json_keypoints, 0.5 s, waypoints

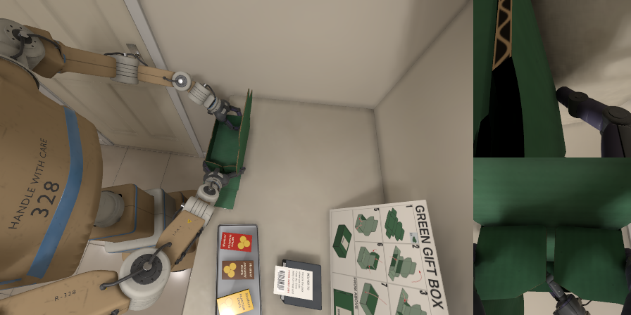R 444 110 871, 27 69 -67, -93 35 0, 126, tips 0 -81 142, 0 78 144. L 550 300 866, 64 -21 -74, 42 90 12, 10, tips 0 12 144, 0 -15 146. Base. Camera 475 -223 1670, 3 41 -91, 99 -16 -4
{"right": {"points": [412.4, 26.8, 951.0, 512.5, 84.2, 870.9, 376.0, 136.0, 870.5], "thumb": [0.0, -81.5, 142.0], "index": [0.0, 78.1, 144.0]}, "left": {"points": [473.2, 324.4, 954.5, 556.4, 313.1, 867.5, 543.7, 286.1, 864.0], "thumb": [0.0, 11.9, 144.3], "index": [0.0, -14.8, 145.8]}, "base": [0.0, 0.0, 0.000]}

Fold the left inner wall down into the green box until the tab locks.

{"right": {"points": [413.2, 26.3, 950.3, 513.9, 83.3, 870.6, 377.5, 135.6, 869.6], "thumb": [0.0, -84.5, 139.9], "index": [0.0, 80.0, 142.5]}, "left": {"points": [473.0, 324.6, 954.2, 555.7, 311.9, 867.1, 544.3, 287.7, 864.0], "thumb": [0.0, 11.7, 143.8], "index": [0.0, -11.7, 144.6]}, "base": [0.0, -0.2, 0.000]}
